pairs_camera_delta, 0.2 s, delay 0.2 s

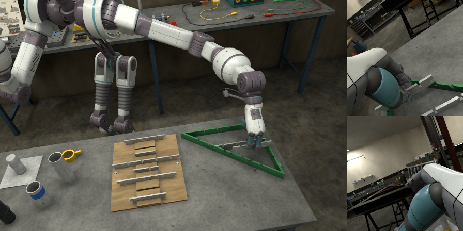R -712 -204 900, 65 72 -25, -58 26 -77, 119, tips 21 -14 152, 30 130 154, 6 130 155. L 311 115 1055, 9 77 64, -11 -63 77, 0, tips 21 -48 153, 33 -68 154, 9 -68 155. Base. Camera 890, -8 -73 -68

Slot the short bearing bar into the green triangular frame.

R: position x=+0 y=+0 z=+0 | L: position x=+1 y=+7 z=+6 rotation rx=-0.2 ry=+0.3 rz=+0.3 thumb thumb_x=+1 thumb_y=-17 thumb_z=-6 index index_x=-1 index_y=+8 index_z=-3 middle middle_x=-1 middle_y=+9 middle_z=-5 | base forward=+0 left=+0 turn_left=+0.0
